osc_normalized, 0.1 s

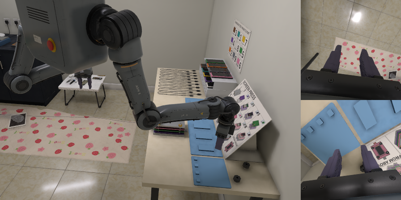R 398 -520 115, 0 0 -100, 98 21 0, 46. L 244 292 188, 1 -1 -100, -65 76 -2, 44. Base. Camera -447 -761 828, 67 53 -52, 64 -77 3

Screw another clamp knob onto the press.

[-0.051, -0.139, -0.007, 0.012, 0.009, 0.224, 0.02, 0.000, 0.000, 0.000, 0.000, 0.000, 0.000, 0.07, 0.000, 0.000, 0.000]
